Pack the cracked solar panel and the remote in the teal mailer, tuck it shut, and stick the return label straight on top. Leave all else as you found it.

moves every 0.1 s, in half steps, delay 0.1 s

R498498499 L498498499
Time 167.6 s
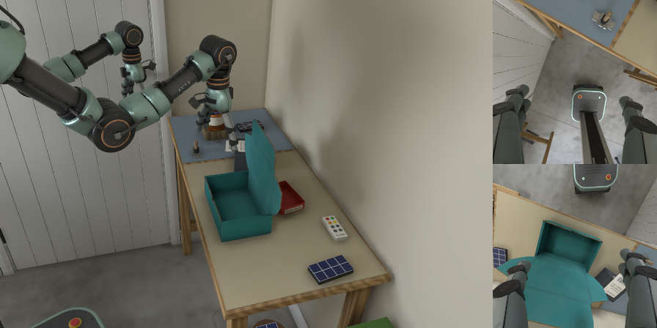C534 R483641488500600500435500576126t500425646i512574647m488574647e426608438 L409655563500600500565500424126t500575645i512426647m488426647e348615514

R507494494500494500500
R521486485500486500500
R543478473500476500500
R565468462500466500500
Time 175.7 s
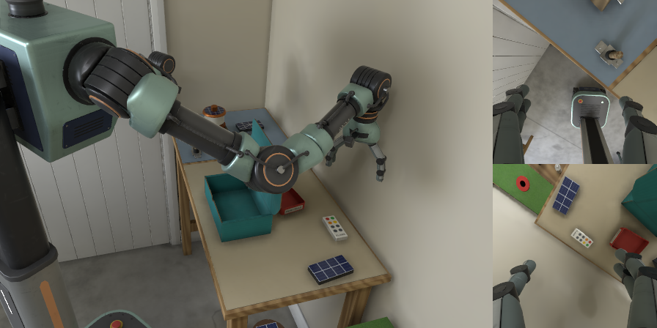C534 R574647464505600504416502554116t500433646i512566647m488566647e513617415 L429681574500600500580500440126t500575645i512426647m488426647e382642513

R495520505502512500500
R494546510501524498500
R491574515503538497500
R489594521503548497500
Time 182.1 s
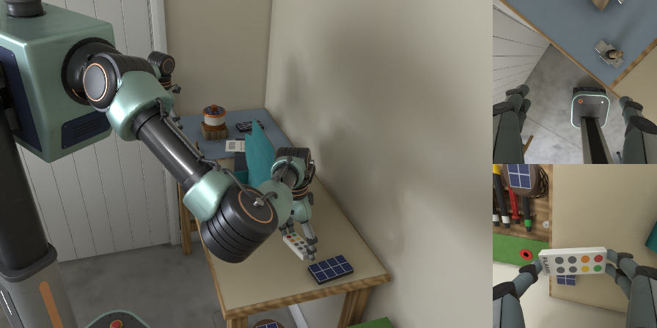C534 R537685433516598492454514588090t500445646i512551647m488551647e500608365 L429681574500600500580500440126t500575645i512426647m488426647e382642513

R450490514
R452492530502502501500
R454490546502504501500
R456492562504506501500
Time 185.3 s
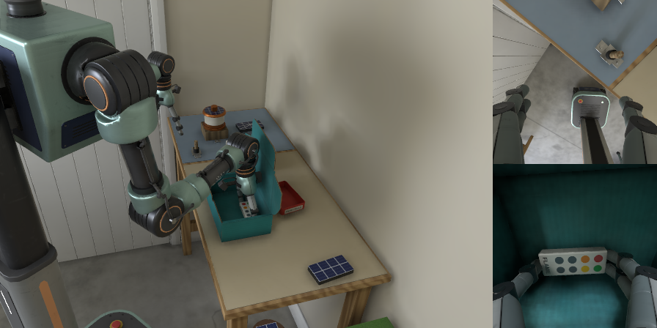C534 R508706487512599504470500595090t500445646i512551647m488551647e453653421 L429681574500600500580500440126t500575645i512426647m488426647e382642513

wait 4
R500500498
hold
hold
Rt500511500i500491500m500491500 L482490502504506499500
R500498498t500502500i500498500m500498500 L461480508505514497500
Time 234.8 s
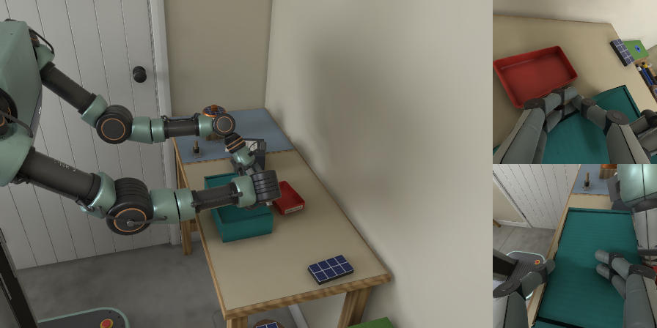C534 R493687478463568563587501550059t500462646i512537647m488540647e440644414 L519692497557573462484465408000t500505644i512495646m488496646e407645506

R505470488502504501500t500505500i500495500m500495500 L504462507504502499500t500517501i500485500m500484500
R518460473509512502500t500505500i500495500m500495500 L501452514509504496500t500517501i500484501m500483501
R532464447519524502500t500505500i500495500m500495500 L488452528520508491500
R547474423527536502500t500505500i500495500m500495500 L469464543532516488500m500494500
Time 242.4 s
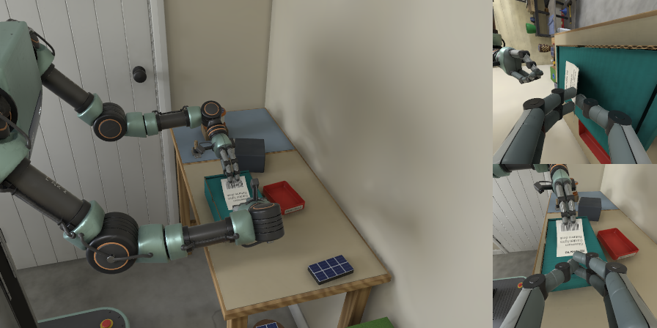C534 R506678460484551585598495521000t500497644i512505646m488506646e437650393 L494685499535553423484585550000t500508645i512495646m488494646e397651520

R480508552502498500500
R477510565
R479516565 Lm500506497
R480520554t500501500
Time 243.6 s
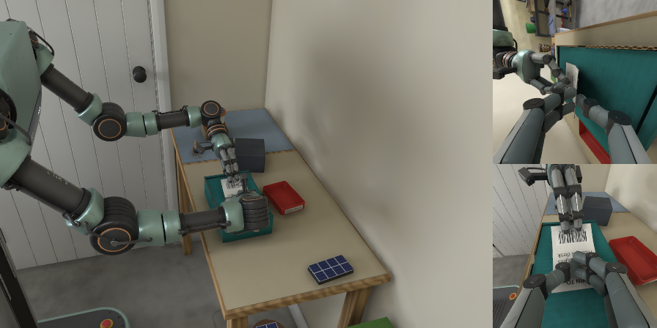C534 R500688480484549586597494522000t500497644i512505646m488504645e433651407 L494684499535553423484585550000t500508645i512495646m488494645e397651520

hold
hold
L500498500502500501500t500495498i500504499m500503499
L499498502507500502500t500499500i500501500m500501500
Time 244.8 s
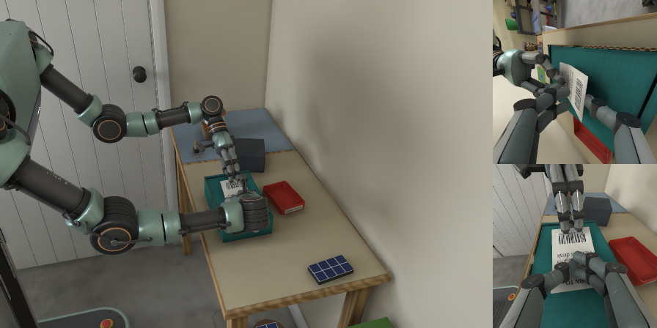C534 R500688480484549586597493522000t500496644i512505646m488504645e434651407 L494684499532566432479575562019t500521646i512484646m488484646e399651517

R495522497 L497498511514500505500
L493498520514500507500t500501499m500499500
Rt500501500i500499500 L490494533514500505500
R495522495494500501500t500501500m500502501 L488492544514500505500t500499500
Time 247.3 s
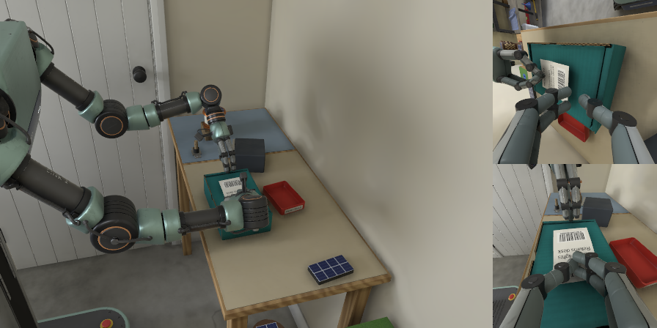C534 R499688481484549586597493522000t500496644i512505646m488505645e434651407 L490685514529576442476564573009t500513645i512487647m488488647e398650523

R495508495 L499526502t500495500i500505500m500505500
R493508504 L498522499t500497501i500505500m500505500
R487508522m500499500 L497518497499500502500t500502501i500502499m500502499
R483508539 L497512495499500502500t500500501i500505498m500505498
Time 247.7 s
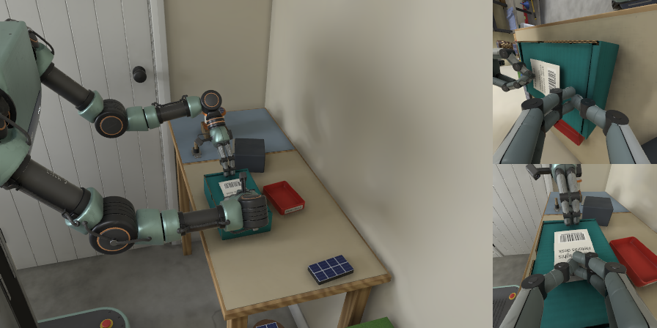C534 R499688481484550585597493522000t500496644i512505646m488506645e433652407 L490690515529576442476564573000t500502643i512493647m488493647e398650523

R481508548t500501500 Lt500498500i500508497m500508497
R480508546 Lt500498499m500508497
R480508546 Li500507497
R478508553m500502502 L499508496t500499500
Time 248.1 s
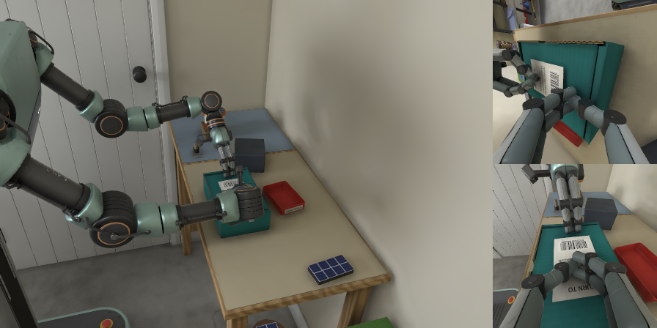C534 R496688489484550585597494522000t500496644i512505646m488503644e431652412 L490691515529576442476564573000t500500642i512494647m488494647e398650523

R478508555
R480510552 Lt500501501i500503499m500504498
R486510534
R492510516m500502502
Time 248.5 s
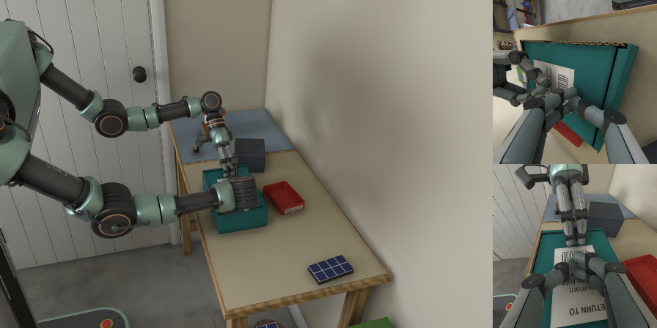C534 R493688499484550585597494522000t500496644i512505646m488504644e430650418 L490691515529576442476564573000t500500642i512495646m488494647e398650523

R494510508t500501500
hold
hold
R495508503 L497498503t500501501i500504499m500505498
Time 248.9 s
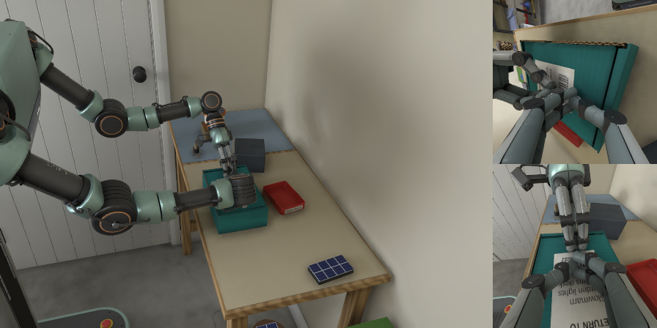C534 R492688501484550585597493522000t500496644i512505646m488503644e429650420 L490691515529576442476564573000t500500642i512495646m488494646e398650523

L495488512t500502501i500503499
Rt500500499 L488486534t500500501i500504498
Rm500503502 L482488552t500498499i500505498m500505498
R495506503 L477494565t500497499m500506498
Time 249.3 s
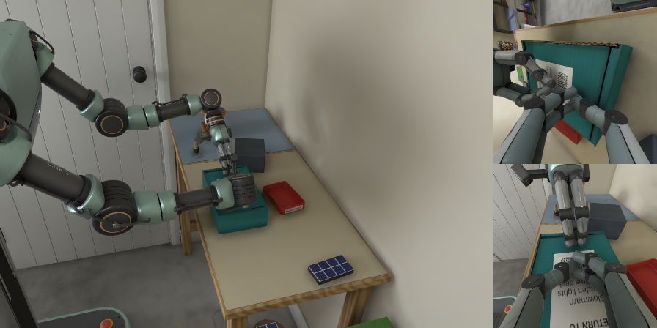C534 R492688501484550585597494522000t500496644i512505646m488503644e429650420 L489689518528576442475564573000t500502643i512495646m488495646e397650526

L475502568t500496498i500506497m500506497
R494506501 L481516550
R494506501 L490528525i500505498
R492506508 L497526503t500502501i500501499m500501499
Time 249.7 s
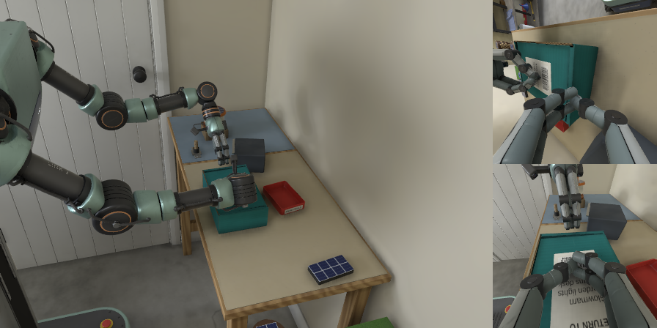C534 R492688502484550585597494522000t500495644i512505646m488503644e429650420 L484690531528576442475564572000t500502643i512496646m488496646e394649534

R490506517 L499520494i500501500
R490506525 L501510494
R487506532 L501504496
R488506534 L502502493m500502500
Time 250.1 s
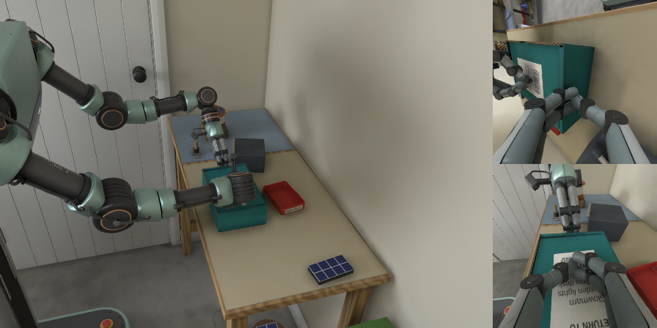C534 R491688504484550585597494522000t500495644i512505646m488503644e429649421 L484694532528576442476564573000t500503643i512497646m488495646e394649534

R490506525
R495506512 L502500491i500499500
R497506503 Lt500501500m500502499
hold
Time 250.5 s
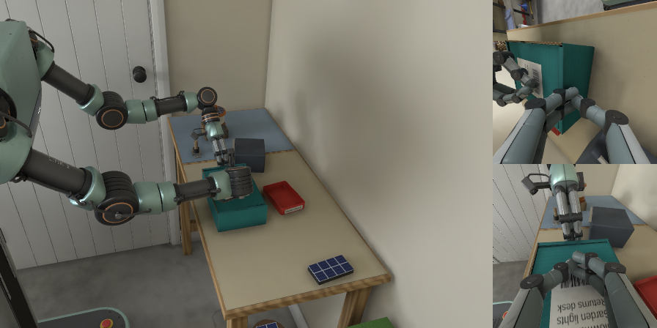C534 R490688510484550585597494522000t500495644i512505646m488503644e429648425 L484695532528576442476564572000t500504644i512497646m488495647e395648534

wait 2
R497496497 L500492498i500497501
R500482490t500494501i500505500m500509503 L497482503t500507501i500492501m500495500
R508462473t500482502i500516501m500518503 L495466512t500518502i500482502m500484501
R513448454t500476501i500522500m500522501 L492450516t500524502i500477501m500478501
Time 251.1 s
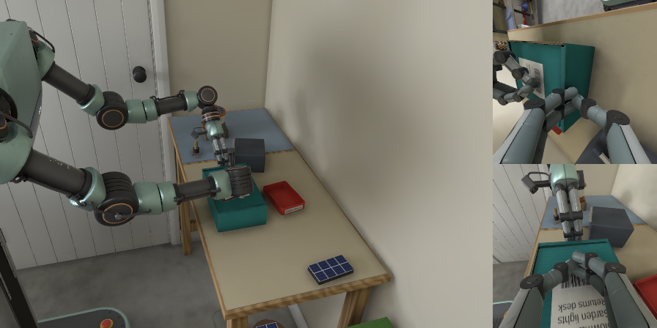C534 R490687509483550585597494522000t500494644i512505646m488506646e428649424 L484693532528576442475564572000t500505643i512494646m488495646e394649534

R519446434t500481500i500518500m500517500 L492432516t500519501i500481500m500481500
R525446418 L493420514t500510500i500489500
R530444412t500497500 L497412511i500496500
R529446415 L499412506i500499500
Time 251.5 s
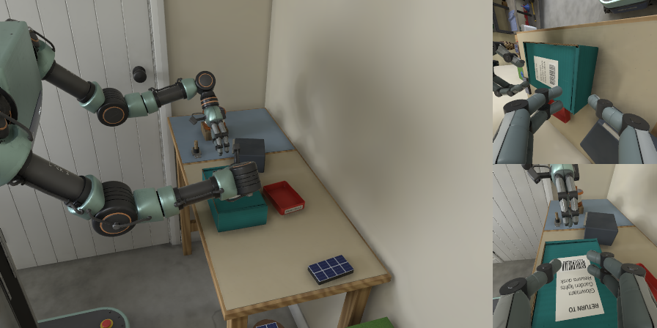C534 R495676496484550585597494522039t500471645i512526646m488527647e430651417 L483680536528576442475564573039t500529646i512473647m488474647e394647538

R529448415 L499430504t500499500
R526450420t500501500 L497454503t500499500
R520460438 L496476501
R511474462
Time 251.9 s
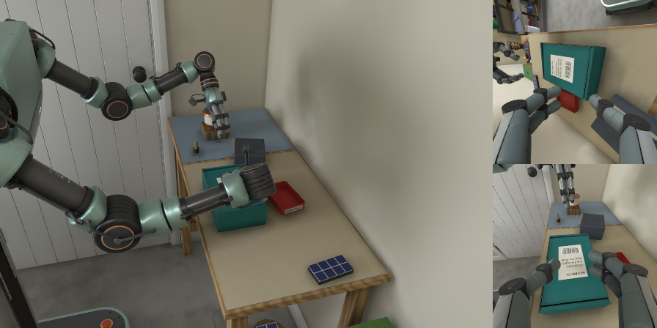C534 R501665478484550585597494522041t500470645i512528646m488528647e436650405 L483665537528576442475564573040t500529645i512472647m488472646e396643541

R504488483
L498500500
hold
hold
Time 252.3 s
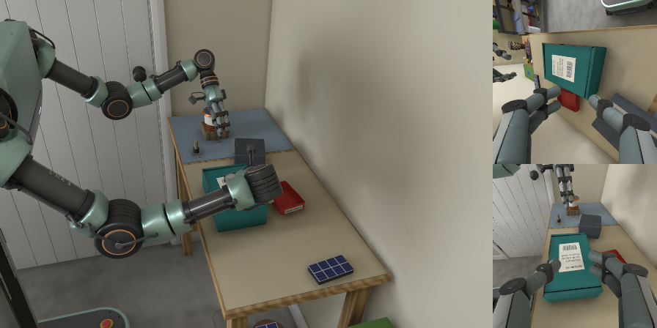C534 R503661473483550585597494522040t500471645i512528646m488528647e438649402 L483664538528576442475564572040t500529645i512472647m488472646e396643541

hold
hold
L496498499
L494496499
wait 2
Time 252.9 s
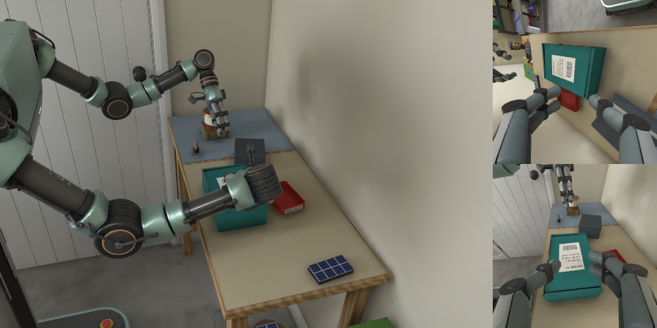C534 R503662473483550585597494522040t500471645i512528646m488528647e438649402 L483664538528576442475564573040t500529645i512472647m488472646e396643541

hold
hold
hold
hold
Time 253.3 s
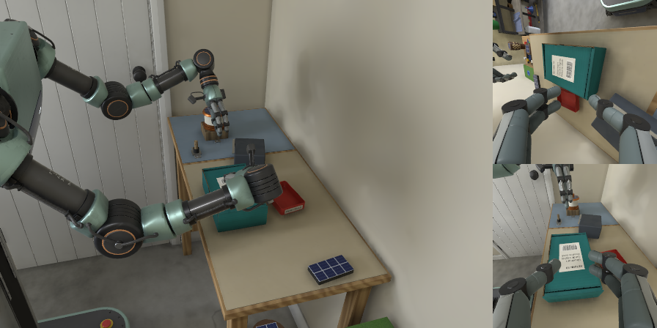C534 R503662473483550585597494522040t500471645i512528646m488528647e438649402 L482664538528576442475564573040t500529645i512472647m488472646e396643541

hold
hold
hold
hold
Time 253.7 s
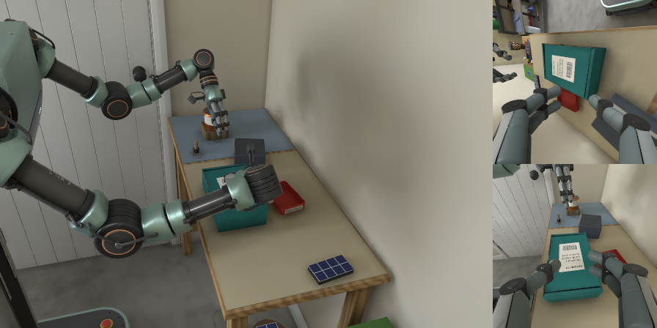C534 R503662473483550585597494522040t500471645i512528646m488528647e438649402 L482664538528576442475564572040t500529645i512472647m488472646e396643541

done
